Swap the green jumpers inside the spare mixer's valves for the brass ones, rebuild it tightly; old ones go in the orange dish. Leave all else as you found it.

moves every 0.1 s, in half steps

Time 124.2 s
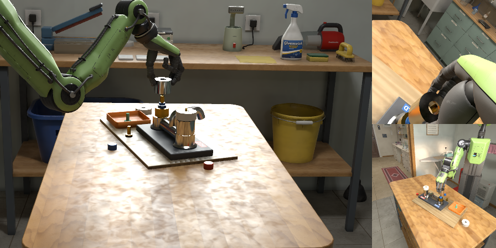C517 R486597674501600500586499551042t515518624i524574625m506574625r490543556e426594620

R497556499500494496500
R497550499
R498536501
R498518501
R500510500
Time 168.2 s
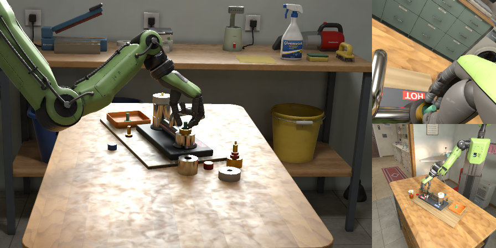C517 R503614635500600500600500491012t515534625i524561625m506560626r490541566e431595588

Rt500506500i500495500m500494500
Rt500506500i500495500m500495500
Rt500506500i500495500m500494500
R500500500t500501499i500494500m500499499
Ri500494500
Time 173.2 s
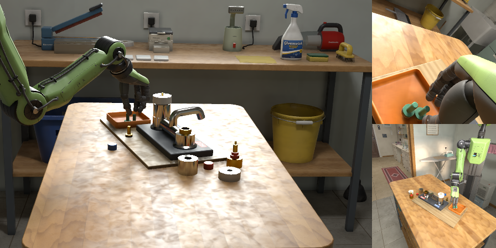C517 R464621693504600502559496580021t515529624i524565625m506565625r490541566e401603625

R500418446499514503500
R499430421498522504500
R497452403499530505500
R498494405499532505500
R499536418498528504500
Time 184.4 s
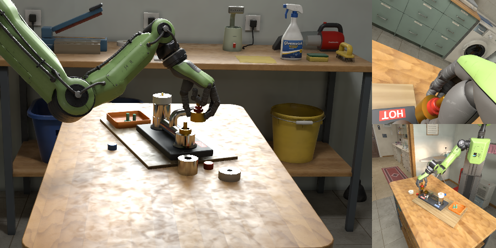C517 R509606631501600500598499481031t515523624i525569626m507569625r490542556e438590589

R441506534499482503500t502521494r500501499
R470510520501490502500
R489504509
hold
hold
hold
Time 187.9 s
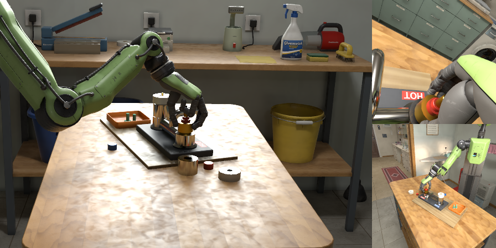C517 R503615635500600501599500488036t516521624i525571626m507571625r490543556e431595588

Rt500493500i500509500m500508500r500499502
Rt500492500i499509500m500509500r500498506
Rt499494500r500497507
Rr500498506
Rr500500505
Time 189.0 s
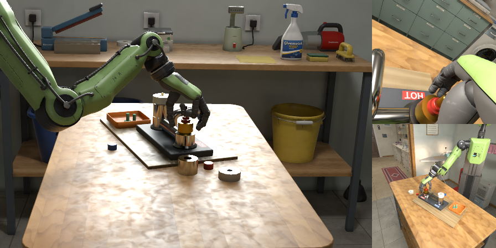C517 R503615635500600501599500488054t515512624i524581626m507582625r490540566e431595588

R529500508497494499500
R532500530500488500500
R537500534500488500500
R547500516500496500500t503507500
R548502487500506500500t501510500
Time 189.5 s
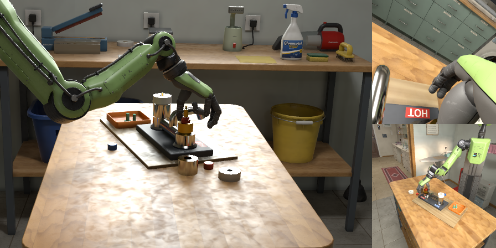C517 R512615640499600500600501495062t517505624i524581626m507582625r490540566e435592595

R539502460500516500500t499512500
R517504443500522500500t495511500
R490504438499524498500t491507500
R466504455499516498500t489500500
R448504480t491494500
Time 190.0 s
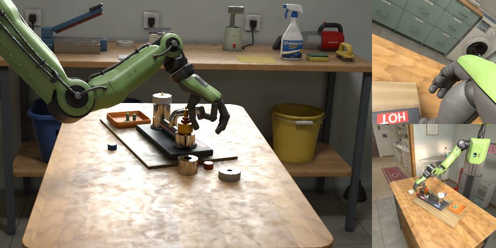C517 R515615629500600500598500478042t516524624i524581626m507582625r490540566e437591588

R450504510500492500500t494490501
R460502538500480500500t499487501
R484502554500474500500t503487501
R509502558500476500500t508490501
R532502544500484500500t511496501
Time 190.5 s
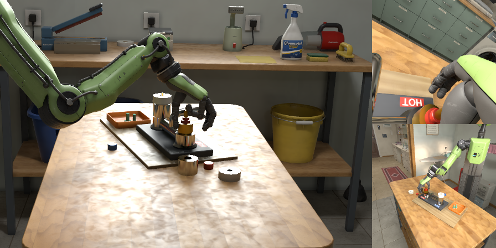C517 R508615636500600500600500493062t506505624i524581626m507582625r490540566e433594591

R548502520500496500500t512503501
R548502487502508499500t509509501
R539502460502518499500t504512500
R515502444500522500500t499513500
R491502440500524500500t495511500
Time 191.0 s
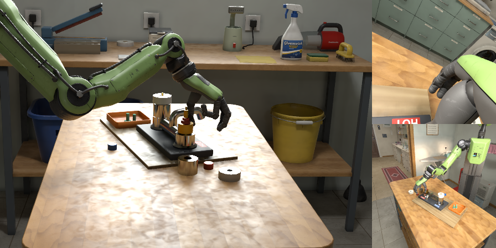C517 R517615634500600500599500485054t527513624i524581626m507582625r490540566e438590593

R466504453500516500500
R448506476t490496501
R445506506498492501500t488488501
R455508537498478501500t488479502
R464506548500476500500t494474502
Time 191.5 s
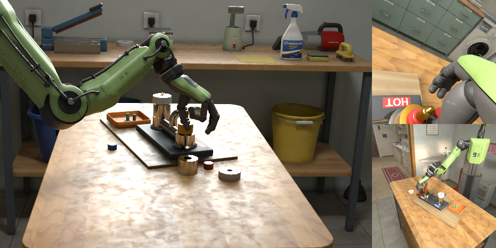C517 R508615630500600500599500483041t507525622i524581626m507582625r490540566e433593587

R466502537500484500500t503478501
R474502516500492500500t507488500
Rt506500501
R497500495t505507501
hold
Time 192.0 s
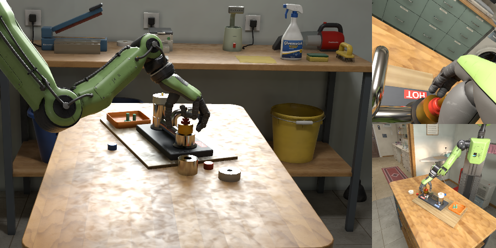C517 R503616635500600500600500492060t513507624i524581626m507582625r490540566e430596588

Rt502505500
R513500513500498500500
R537500526500492500500
R554500528500490500500
R558500514500498500500
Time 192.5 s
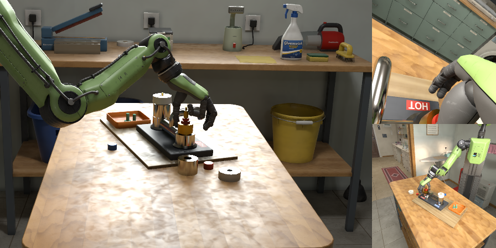C517 R509616639500600500600500495060t516506624i524581626m507582625r490540566e433594593

R552502489500508500500t500507500
R539502460500516500500t497509500
R515502444500522500500t495509500
R488504439499522498500t490507500
R465504454499516498500t488501500
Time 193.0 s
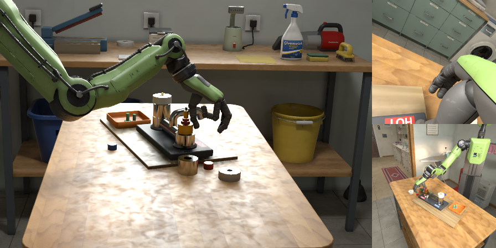C517 R517615631500600501598500481045t521521624i524581626m507582625r490540566e437590590

R449506477498506501500t489494500
R447504509498492501500t493489501
R460502538500480500500t498487501
R482502525500488500500t502487501
R508502479500514500500t507491501
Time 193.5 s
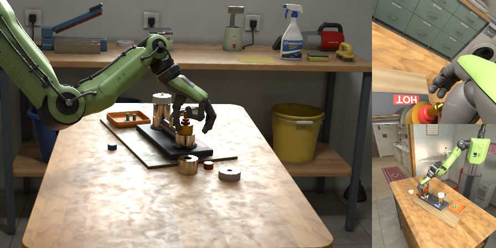C517 R507616632500600500599500486055t505512624i524581626m507582625r490540566e432594587

R513502464t509495501
R499502498500500500500t508499500
R490500537500482500500t506501500
R494498555500474500500t506502500
R508498559500476500500t507504500
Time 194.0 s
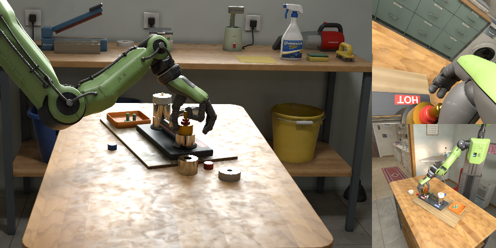C517 R507616634500600500599500489062t512505624i524581626m507582625r490540566e432594589

R520500551500480500500t507507500
R502498522t503508500
R459494483502504499500t499504500
R459494445502522499500t497501500
R508502418500538500500t497500500
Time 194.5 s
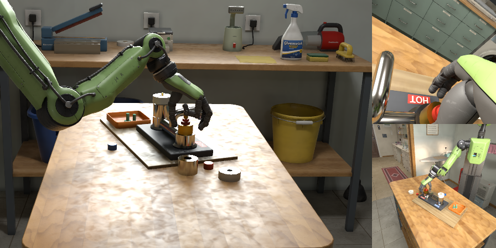C517 R504616635500600500600500491054t517513624i524581626m507582625r490540566e431595588

R538506439500532500500
R520506495500504500500t499500500
R498502539500480500500
R495498557500474500500
R508498559500476500500t508503501
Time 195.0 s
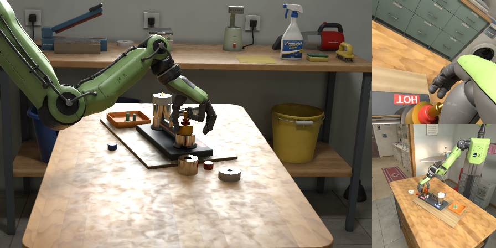C517 R507616634500600500599500489059t508508624i524581626m507582625r490540566e432594589

R522500555500480500500t509506501
R515498536500486500500t510510501
R489492509500496500500t506510500
R467492480502504499500t500503500
R461502463501512497500t497499500
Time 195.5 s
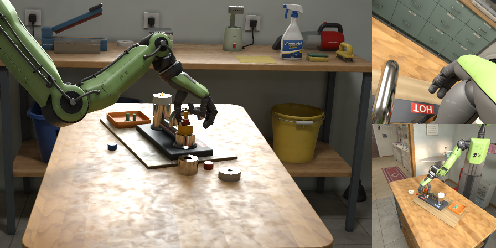C517 R507615640500600500600500497051t519515624i524581626m507582625r490540566e432595592

R471508464500512500500t496497500
R487508482
hold
hold
hold
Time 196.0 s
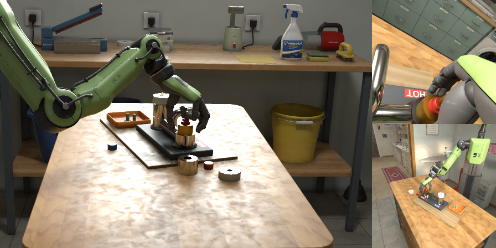C517 R503617635500600500600500492054t515513624i524581626m507582625r490540566e430596588

R499498503486476499500t500503500i500499500m500498500
R500498504471452499500t501513499i499494499m500494499r500500498
R500500507462438495500t500505500i500495500m500495500r500499500
R495502508465438493500t500504500i500495500m500495500r500500501
R496500505478462495500t499498500i500495500m500496500r500500501
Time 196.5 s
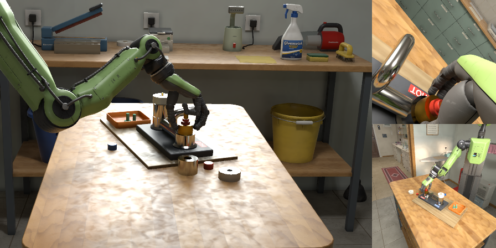C517 R503616635507597478595500531042t515519624i524576626m507576625r490540566e429597589

R498500501495490499500i500494500m500495500
Ri500494500m500495500
Rt500499500i500494500m500495500
R500500500504506502500i500500499m500495500
R499500498509516504500t501509499i499494499m500496499r500500499
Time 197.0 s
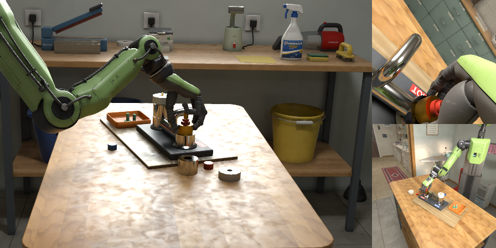C517 R503616635508597476594500534037t515518624i524570626m507570625r490540566e429597589

R500498496519536505500t502523495i499488497m499491496r500500497
R501498495531552505500t503534489i498482495m499485493
R500500493537560503500t504533488i498481494m499483493r500500497
R499500491538560500500t507534488i497480494m499482493r500500497
R498500489536556497500i497481494m499481493
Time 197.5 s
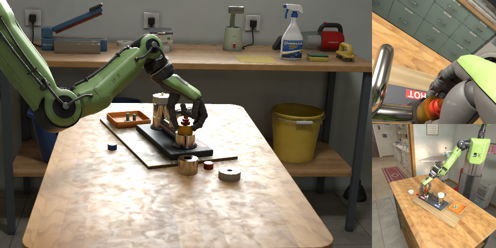C517 R503616635501600501600499492029t510524623i525567625m506570624r490540562e430596588

R495502489536550494500t511534488r500500497
R494502490534542491500i497483494r500500497
R493504488535536488500t514534487
R493506488534530486500r500501497
R492506491531524486500
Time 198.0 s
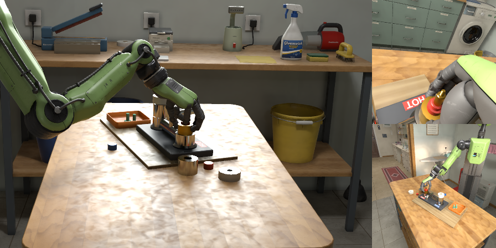C517 R503616635514594529591499458029t509525623i525567626m507571625r490541558e426597580

R495506491521516492500t515533488i496481493m498479493
R496506490510508496500t515531489m498477492r500501499
R498504492
Rt516531488r500502499
Rt513524493i496485495m500482494r500501500
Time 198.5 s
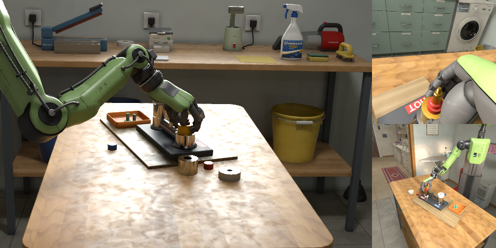C517 R503616635520591537588500453029t510526623i526567626m506573625r490543556e424598577

R498504492497502502500t505508499i499495499m500493499r500499500
R499504494493500504500t500499500i500501500m500501500
R500502493490498506500t499498500i500502500m499502500
R501502495485494507500t499497500i499503500m499502500
R503502498476482510500t499496500i499503500m500503500
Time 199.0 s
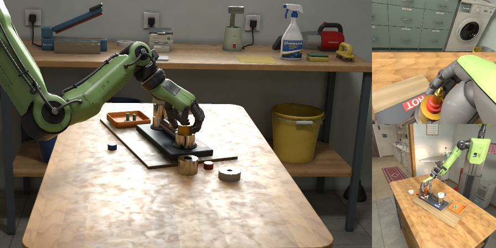C517 R503616635514594530590500456036t510522623i526572626m506576626r490542556e425598579

R504500502466472514500t502491501i499509499m500506500r500499505
R503498505462462514500t505492501i499509499m500503500
R504496507460452511500t506503501i498493499m500495500r500499509
R502498508456440506500i498494500m500495500
R500500507457436503500t501506500m500495500
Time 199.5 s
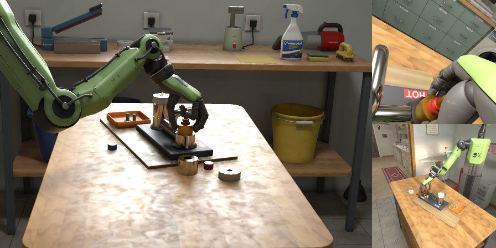C517 R503616635500600496600500498038t515521624i524572626m506575626r490540565e430596587

R499500505475460501500t500504500i500498500m500494500
R499500503493488500500t499499500i500499500
R500500500m500494500
R500500500503504501500t500507499i500496499m500497499
R499500498504508500500t502522494i499489497m500491496r500500498
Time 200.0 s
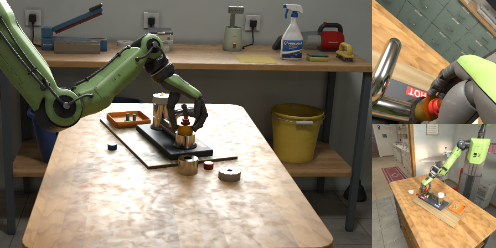C517 R503616635501600490600500507035t515521624i524571625m506571626r490540566e430596589

R499500498510516501500t503535488i498483495m500485493r500500497
R500498496521532499500t504536487i498482495m500483493
R500498493529546498500t504536487r500500497
R498500492535550495500m499483494r500500497
R496502493535546492500t508536487
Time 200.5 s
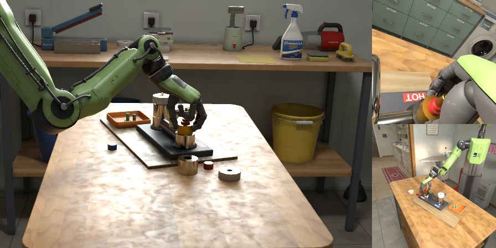C517 R503616635504599513597499475030t509524624i525567625m507570625r490540561e429596586

R495502491536540490500t511535487r500500497
R495502491533534489500t514535487m498481493
R498504492521520492500t517534487r500501497
hold
R499502494t520533488i496484495m498478492
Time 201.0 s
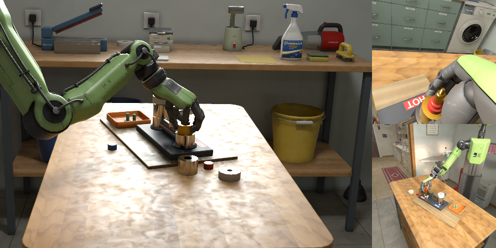C517 R503616635514595529591500458029t506527622i526567625m507573625r490541557e426598580

R500502493501504502500t521532487i495484494r500501499
hold
hold
R500502493495500503500t514525492i497487496m500482494r500501499
R500502493490496504500t502509498i499496499m500494498r499500500
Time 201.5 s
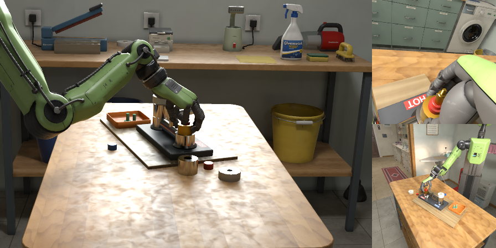C517 R503616636512595527591500459029t512526623i525568625m506573625r490542556e426598581

R500502493487492506500t496500499i501501500m500501500r500499500
R501502495485490507500t496498499i500502500m500502500r500499501
R501502495484488508500t496497500i500503500m500503500
R502500496484486505500t497497500i500504500m500504500
R502488499488488503500t502490501i499511500m500508500r500499504
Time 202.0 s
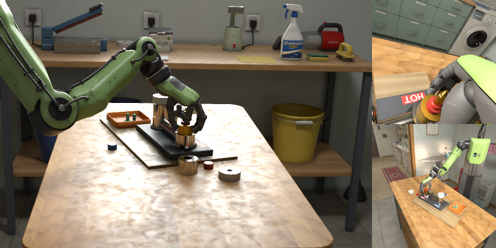C517 R503616634505599516595500469039t508521623i525573626m506578625r490541557e428597584

R501476502490492504500t505489501m500504500r500499505
R499466503490492504500t506492501i499506500m500501500r500499506
R499462503490492504500t504498501i499501500r500500505
R501456502489490502500i499499500r500500504
R501454502488488503500t501502500
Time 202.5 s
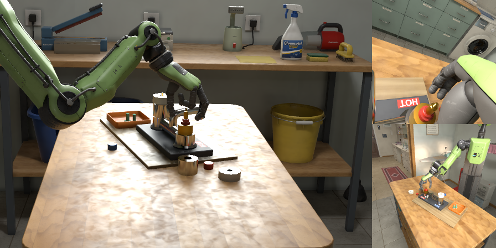C517 R503607635502600507597500477052t514513625i524580626m506580626r490540565e433594588

R502450503486484504500
R500452504488484503500
R499468503491490501500
hold
hold
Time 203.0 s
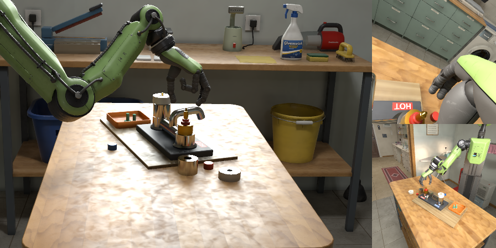C517 R503599635500600500599500486051t515514624i523580626m506580626r490540566e437591592

R500502500500500500500
hold
R500500500
R502510487500506500500t500498500i500502500m500502500
R503530463500516500500
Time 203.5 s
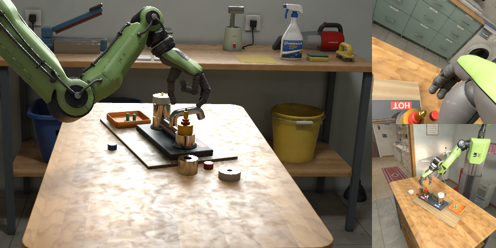C517 R503600633500600500599500483053t515513624i523581626m506581626r490540566e437591591

R503550440500528500500
R503562425500536500500
R505566417500540500500
R505568417500542500500
R505562424500540500500
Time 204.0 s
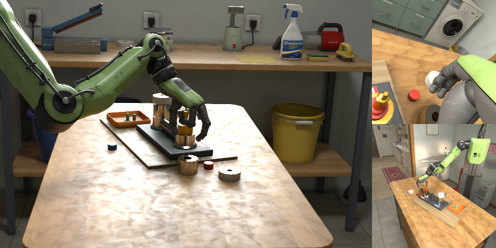C517 R505617613500600500587500451054t515513624i524582626m506582625r490540566e433592577

R504554434500536500500
R502536454500526500500
R501516478
hold
R499498498
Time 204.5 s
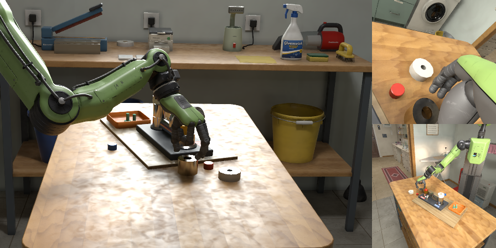C517 R505623606500600500579500439054t515512624i524582626m506582625r490540566e431591572

hold
R500512500500496500500
R500534500500490500500
R498540501500488500500t500505500i500495500m500495500
R498524501
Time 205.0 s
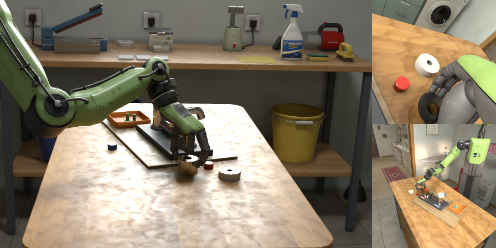C517 R505629606500600500583500444050t515514624i524579626m506580626r490540566e429593571

Rt500505500i500495500m500495500
Rt500504500i500494500m500495500
Rt500499500m500495500
Rt501503499i500498499m500498499
Rt501513498i500496499m500496498r500500498
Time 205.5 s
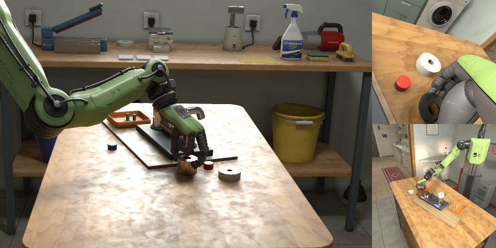C517 R505629606500600500583500444045t515516624i524575625m506575625r490540566e429593571

Rt502523496i499493498m500493497r500500497
Rt502523496i499491499m500491498
R500486500500502500500i499489498m500489498r500500497
R498462501500508500500i499488498m500489497r500500497
R500434507500512500500
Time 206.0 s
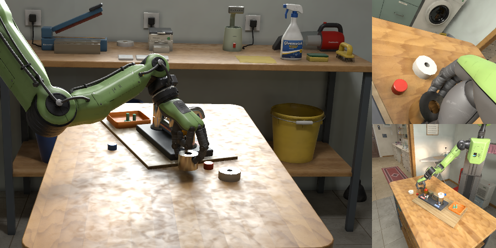C517 R505624606500600500581500441042t515519624i524575625m506575625r490540561e430592571

R500412519r500501497
R498404532500498500500
R496404543500484500500
R496412554500472500500r500501498
R496418566500462500500
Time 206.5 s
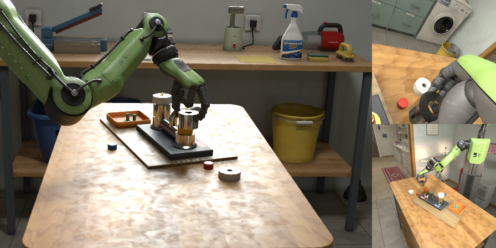C517 R504601616500600500587500451042t515519624i524575625m506575625r490542557e438588579

R496432578501456502500
R494448586500452500500r500501499
R494474579500458500500
R495504557500470500500
R497518533500482500500
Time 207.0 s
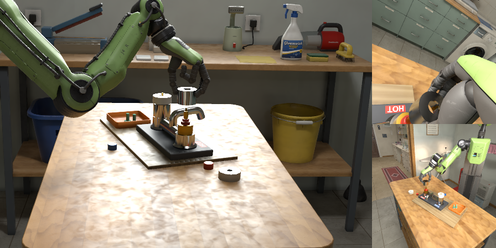C517 R503593634500600500599500483042t515519624i524575625m506575625r490543556e440588592

R498514513
hold
hold
hold
R498522501500500500500
R497544499500498500500
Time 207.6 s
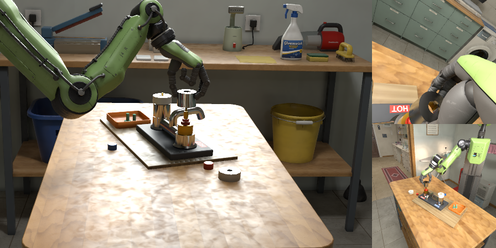C517 R503596635500600500599500485042t515519624i524575625m506575625r490543556e438589592

R497556499
R500552500500496500500
R500536500
R500518500
R498510501
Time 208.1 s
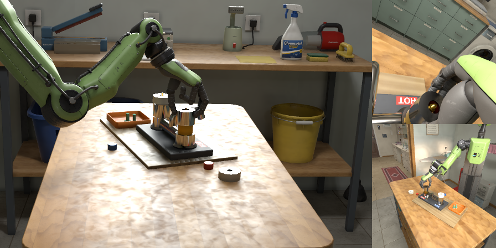C517 R503607634500600500599500487042t515519624i524575625m506575625r490543556e434593589

R499512503500498500500
hold
R500502500
hold
hold
R500516500500498500500
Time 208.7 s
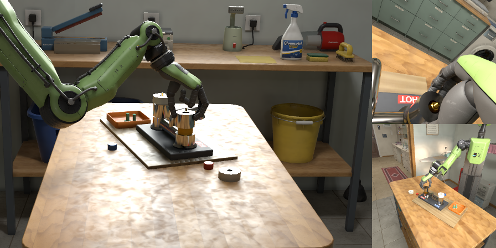C517 R503608635500600500599500488042t515519624i524575625m506575625r490543556e433594589

R500530500t501516497i498491499m500492498
R498526501500498500500t500505499i499497499m500497499
R498512501t500499500i500501500m500501500
Rt500498500i501502500m500502500
Rt500497500i500503500m500503500
